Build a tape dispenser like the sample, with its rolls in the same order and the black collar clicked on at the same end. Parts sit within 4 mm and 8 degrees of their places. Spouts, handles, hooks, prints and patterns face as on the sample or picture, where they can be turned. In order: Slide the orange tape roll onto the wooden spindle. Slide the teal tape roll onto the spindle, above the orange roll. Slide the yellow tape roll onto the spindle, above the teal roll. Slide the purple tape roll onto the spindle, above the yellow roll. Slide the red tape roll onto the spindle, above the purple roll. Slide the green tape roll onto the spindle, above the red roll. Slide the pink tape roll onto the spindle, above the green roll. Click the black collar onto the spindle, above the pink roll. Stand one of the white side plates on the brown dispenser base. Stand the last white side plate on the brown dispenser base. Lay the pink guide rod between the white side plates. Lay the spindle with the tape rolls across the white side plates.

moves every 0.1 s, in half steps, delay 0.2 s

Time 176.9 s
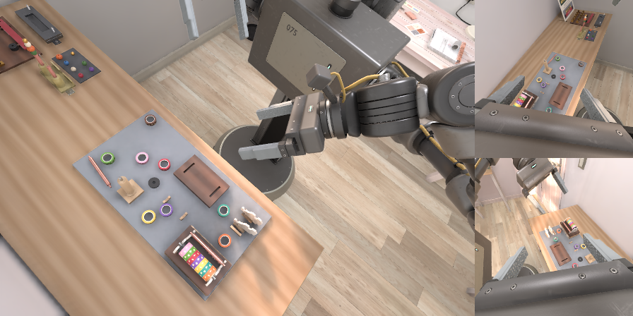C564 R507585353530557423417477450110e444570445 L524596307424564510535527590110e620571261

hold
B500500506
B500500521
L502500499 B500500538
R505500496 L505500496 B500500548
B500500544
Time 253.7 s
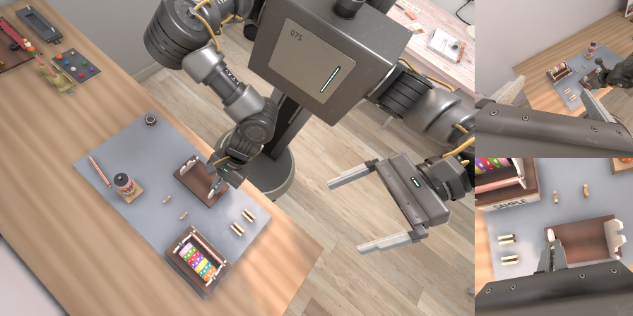C564 R515678303475591468422501563005e486583348 L564597270428564473488527596110e668574273

hold
R502502504
R502506504
R500510504
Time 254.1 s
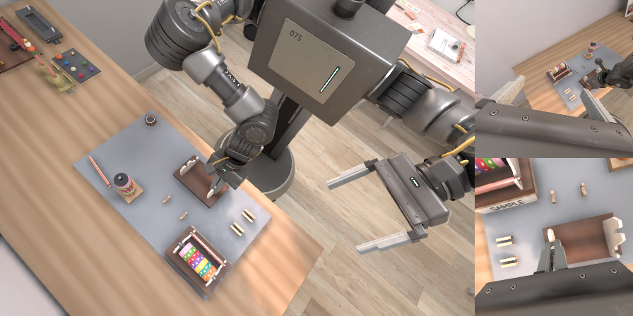C564 R515679303474591469423500564005e487584348 L564597270428564473488527596110e668574273

R499510503
R500512500
R500516500
R500524500
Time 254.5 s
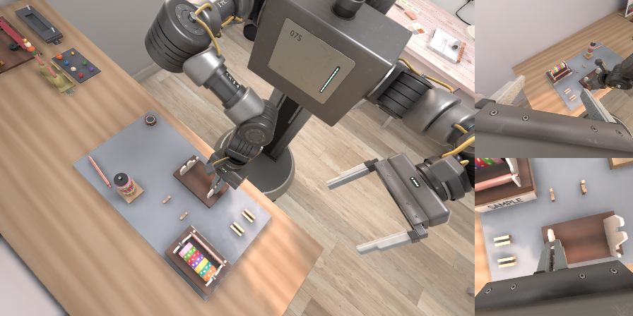C564 R515680303474591468423500564005e487584348 L564597270428564473488527596110e668574273

R500532500
R500538500
R500546500
R500550500
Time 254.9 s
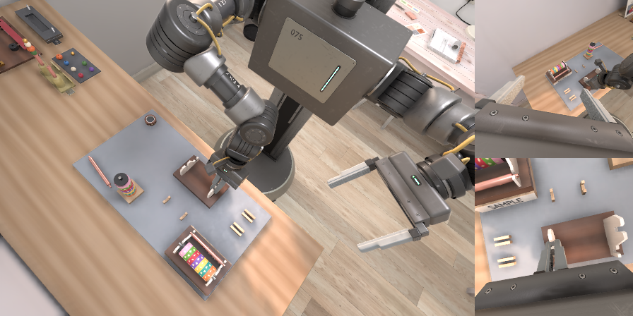C564 R515680303474591468423500564005e487585348 L565596271428564473488527596110e668574273

R500554500
R496504493502500499500
R496504493502500499500
hold
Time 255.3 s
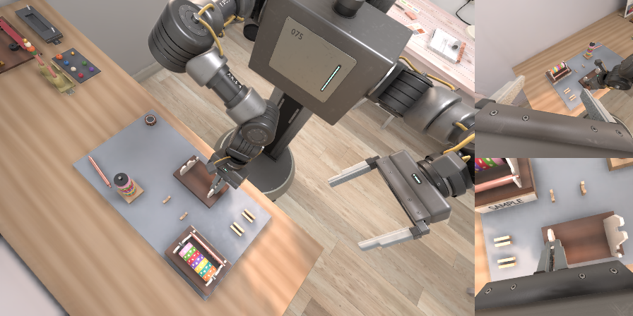C564 R515680303473590467423500564005e487585347 L565596271428564473488527595110e668574273

hold
L502498504
R499504503
hold
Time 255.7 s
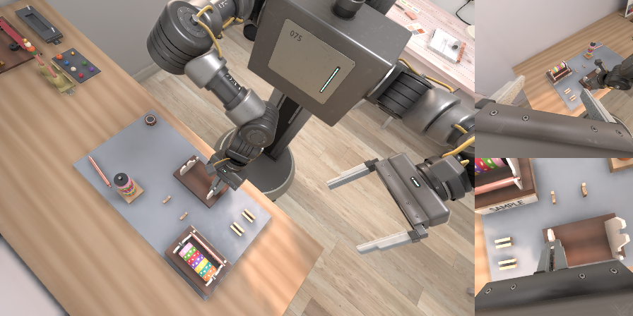C564 R514680303473590467423500564005e487585347 L565596270428564473488527596110e668574273

R498500501
R499498503
R501498506504500498500 L498500501
R503498505503498496500
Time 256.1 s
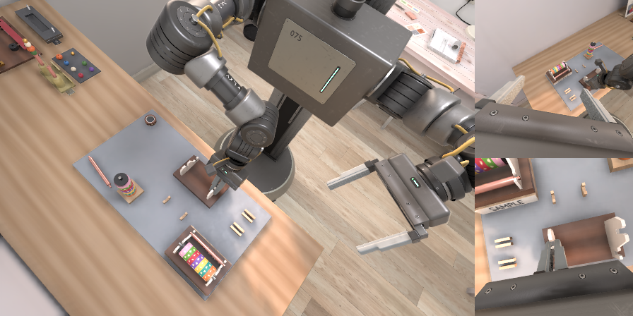C564 R514680303473591468423500564005e487585347 L564597270428564473488527596110e668574273

R502498504
R502500504
hold
hold
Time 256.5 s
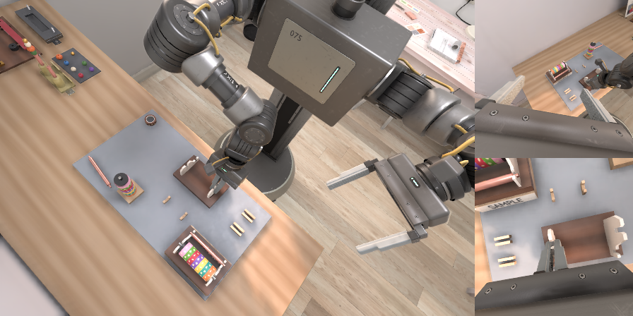C564 R515680304475592468422500563005e486585348 L564597270428564473488527596110e668574273

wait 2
R501500497
R501502497
R502504499
R500506500
